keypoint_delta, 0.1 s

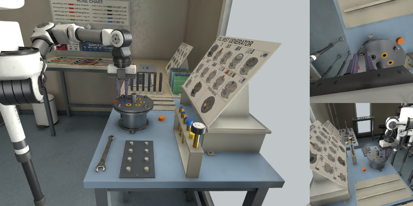R -125 270 703, 0 100 0, 100 0 7, 20. Camera 1237, 2 40 92, 100 -5 0

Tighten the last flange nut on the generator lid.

R500500500507499480494499519
